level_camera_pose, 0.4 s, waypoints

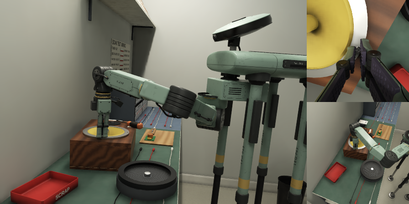R -197 308 1056, 0 100 1, 40 1 -92, 7. Base. Camera 462, 1 15 99, 100 -7 0
R451577514500600501540501408007 B500500500

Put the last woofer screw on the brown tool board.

R452577513499600501598501478005
